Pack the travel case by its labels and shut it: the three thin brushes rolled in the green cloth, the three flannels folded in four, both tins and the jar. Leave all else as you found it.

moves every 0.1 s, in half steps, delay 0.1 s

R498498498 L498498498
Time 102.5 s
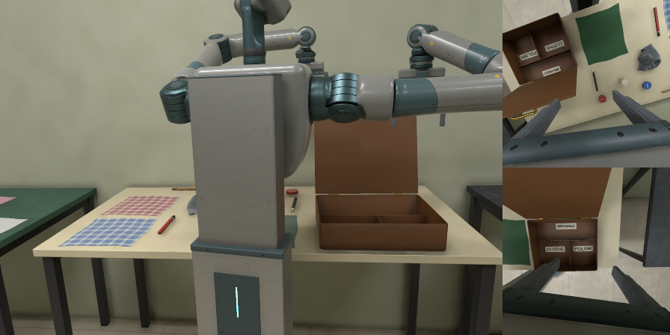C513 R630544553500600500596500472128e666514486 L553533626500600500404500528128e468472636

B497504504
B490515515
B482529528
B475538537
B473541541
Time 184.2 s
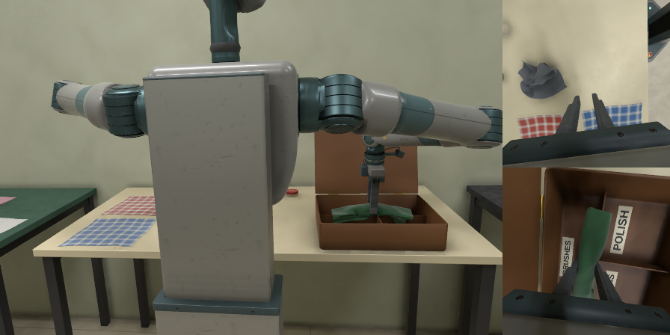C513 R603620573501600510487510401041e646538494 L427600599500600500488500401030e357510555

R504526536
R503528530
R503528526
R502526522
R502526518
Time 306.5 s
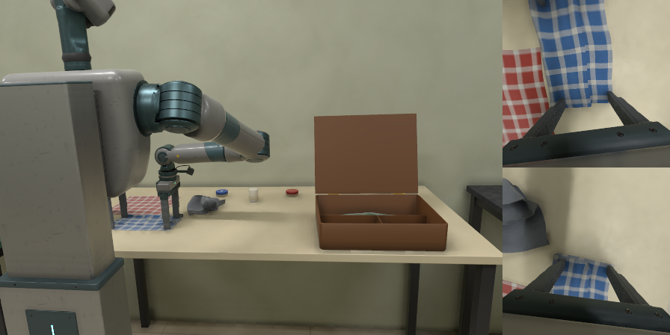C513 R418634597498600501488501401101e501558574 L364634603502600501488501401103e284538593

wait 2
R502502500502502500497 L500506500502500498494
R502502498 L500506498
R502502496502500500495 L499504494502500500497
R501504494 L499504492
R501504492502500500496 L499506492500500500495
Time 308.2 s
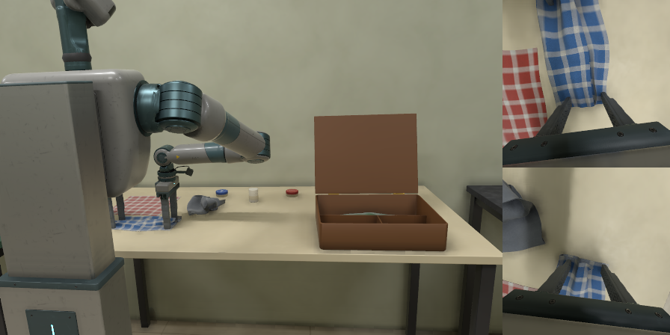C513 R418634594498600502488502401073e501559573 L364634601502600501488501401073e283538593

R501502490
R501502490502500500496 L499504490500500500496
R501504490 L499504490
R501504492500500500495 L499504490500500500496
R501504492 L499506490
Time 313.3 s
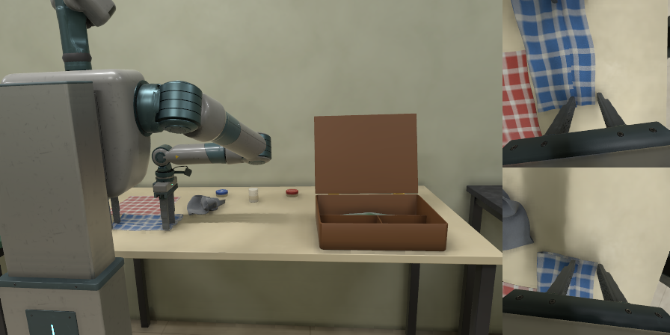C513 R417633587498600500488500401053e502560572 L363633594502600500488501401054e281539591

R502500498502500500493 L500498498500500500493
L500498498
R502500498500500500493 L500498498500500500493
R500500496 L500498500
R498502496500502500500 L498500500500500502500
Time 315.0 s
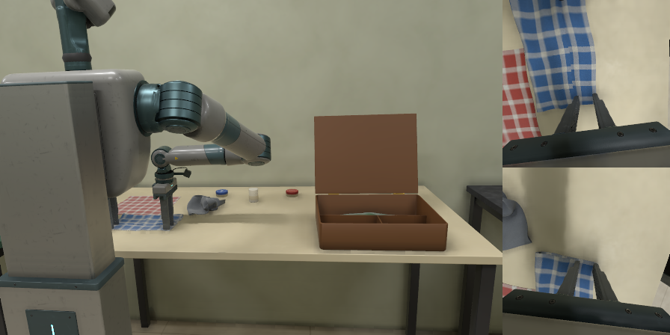C513 R417634586498600501487501401032e501561572 L362634594501600500488500401033e281540591

R500502500 L502510498
R500504500
R500504500500500500494 L500508498500500500494
L500508500
R500504500500500500497 L500506502498500500493
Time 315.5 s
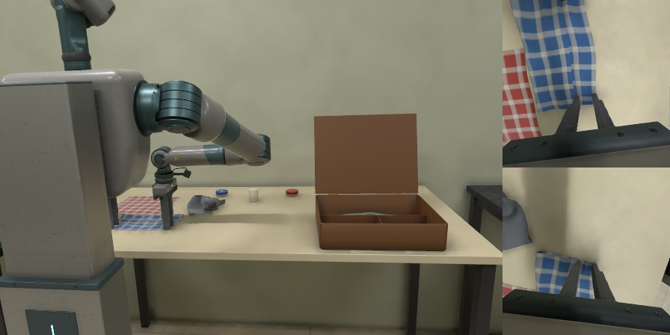C513 R417634587499600501487501401026e501561572 L362635594501600501488501401027e281540591

R502504502 L500506502
R502504502500500500497 L500506502498500500497
R502504504 L500506502
R502504504500500500496 L500506502500500500497
L500506504
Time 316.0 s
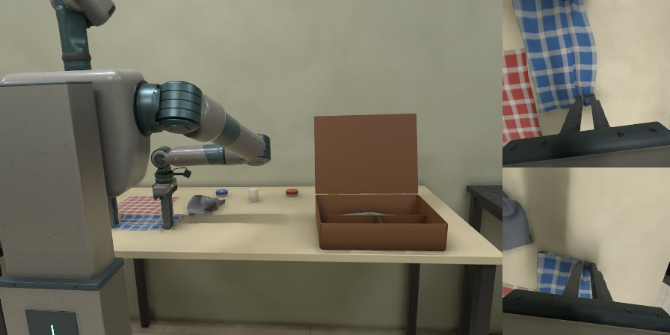C513 R417634588499600502487501401016e501561572 L362635595501600501488501401017e281540591

R502504504500500500497 L500506502498500500496
L500506504
R500506504498500500497 L500506502498500500497
R500504504 L500506504
R502504504500500502497 L500508504500500500497
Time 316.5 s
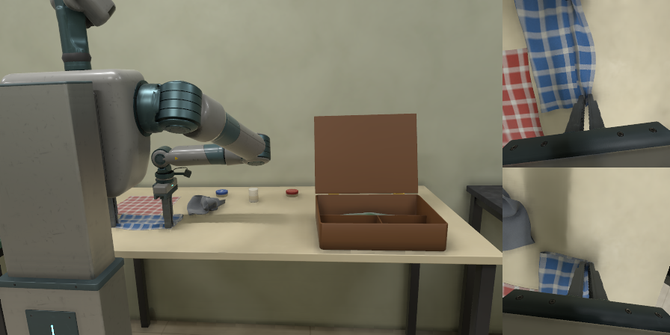C513 R417634588499600501487501401010e501561572 L362634596501600500488501401010e281540591

R502504504 L500506504
R502506504500500500497 L500506504
hold
R501504506 L501506506500500500497
hold
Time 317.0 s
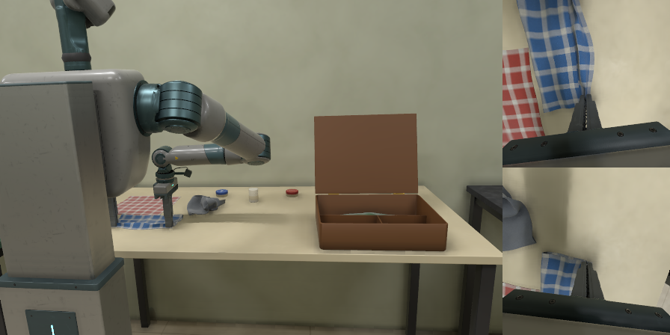C513 R417634589499600501487501401002e501560572 L362635597501600501488501401003e282540591

R503504506 L503508506
R502506502500500502504
L500506502
R502504500 L500506500500500500504
hold
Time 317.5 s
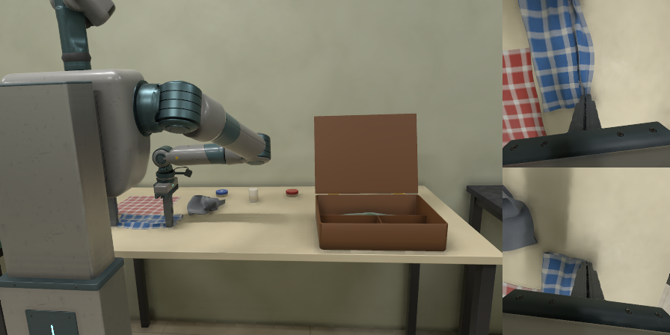C513 R417634590498600502487501401002e501560572 L363635598501600501487501401003e282540591

hold
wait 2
R502484496 L500486496
R499464492 L499464490
R498438486498500500500 L500438486498500498500
R498420482 L498420480
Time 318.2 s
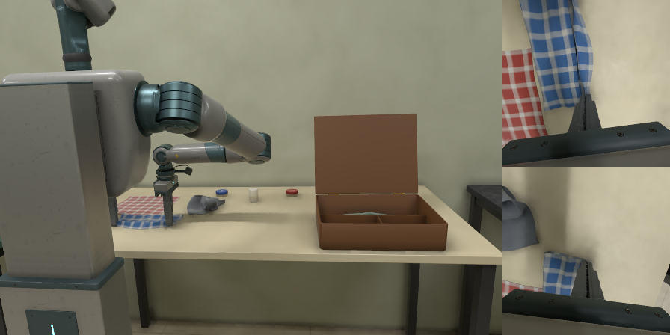C513 R417631590498600501487501401002e502559573 L363632597502600501488501401003e281539591

R498410478498500498500 L497410476
R498406478 L499406474e490446503
R498406478 L497406474e492442503
R499406476 L497406474
R499408472 L499406474
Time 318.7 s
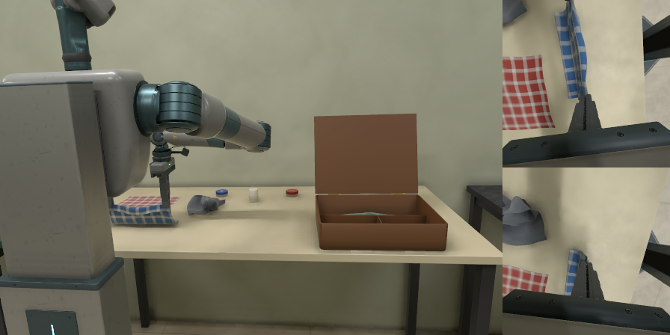C513 R417612586498600501487501401002e502550576 L362613593502600500488501401003e278529591

R497406472 L499406472
R497406472 L497406472
R499408472 L497408470
R499412472e494432517 L497412472e493444495
R499420474e498412516 L497418474e498446496
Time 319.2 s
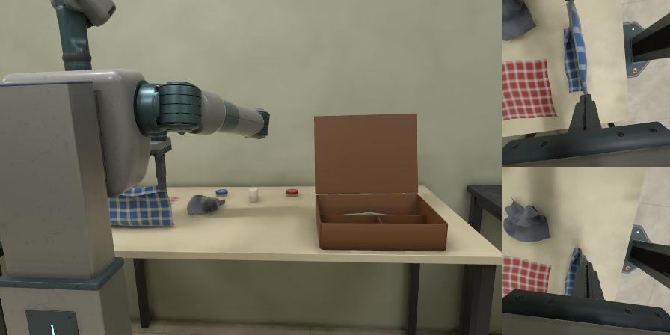C513 R416593580498600501487500401002e501539580 L361593587502600500488500401003e276517591

R499426476e498414514 L499426476e500450498
R498434478e495434509 L500436478
R498444482e497454506 L500444482
R498454484 L500454484
R500464486 L501464488
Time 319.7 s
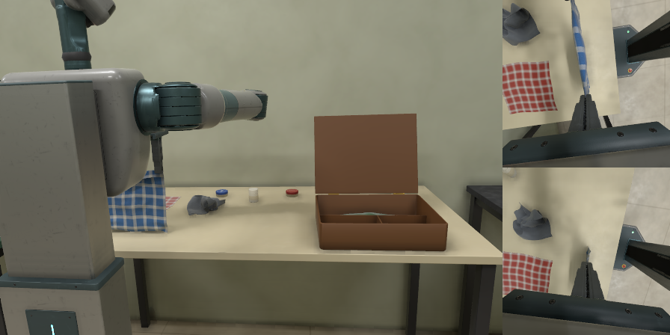C513 R416578576499600501487500401002e500523583 L361579583502600500487500401003e275507590

R501468490 L501468490
hold
hold
L500496498
hold
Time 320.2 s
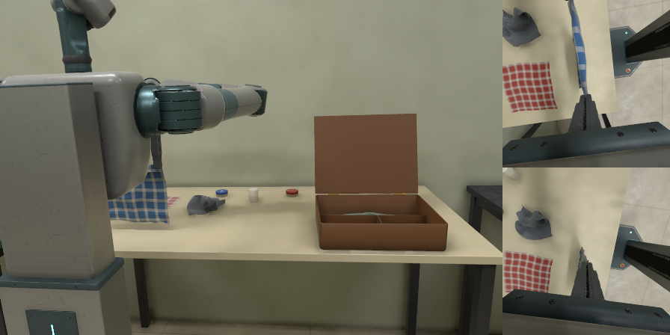C513 R415574575499600500487500401002e499519584 L361574581502600500488500401003e275504589

hold
hold
hold
hold
hold
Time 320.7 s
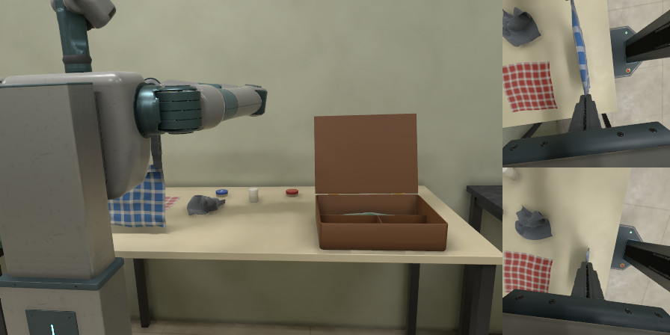C513 R415574575499600500487500401002e499519584 L360574582502600500487500401003e275504589

hold
R501508508 L503508508
R502520520500498500500 L506520519
R505532532 L508532533
R507540542 L509538541
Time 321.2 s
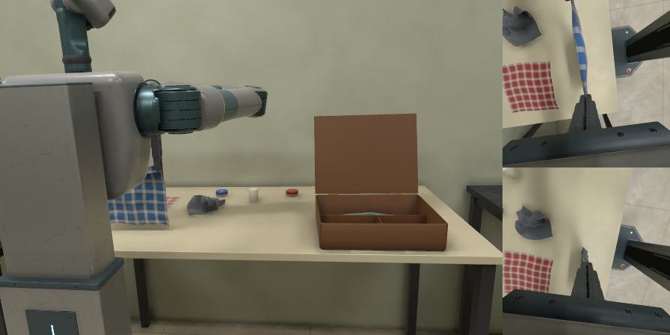C513 R416577578499600500488500401002e500522583 L361577585502600499488500401003e275506589

R507544546 L507544546
R507546547 L507546547
R507546549 L507548547
R509546549 L507546549
R509548549 L507548549
